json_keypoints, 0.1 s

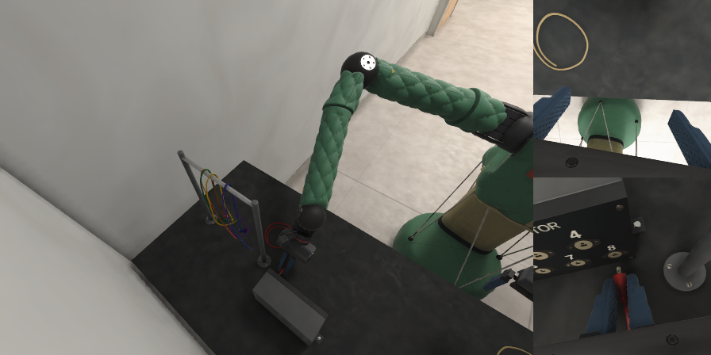R 953 -417 32, 63 11 -77, 18 -98 0, 13. L 639 40 184, 0 0 -100, 0 -100 0, 110. Base. Camera 1134 -226 849, -37 -50 -79, -76 65 -5
{"right": {"points": [876.8, -430.5, 123.8, 949.8, -400.7, 31.8, 955.7, -432.7, 31.9]}, "left": {"points": [639.3, 39.9, 304.0, 639.1, -24.8, 183.8, 639.1, 105.2, 184.1]}, "base": [0.0, 0.0, 0.000]}

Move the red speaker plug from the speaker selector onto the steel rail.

{"right": {"points": [875.0, -430.7, 123.9, 949.0, -407.2, 31.8, 952.6, -426.8, 31.8]}, "left": {"points": [640.0, 40.4, 303.4, 639.8, -24.4, 183.3, 639.8, 105.6, 183.5]}, "base": [0.0, 0.0, 0.001]}
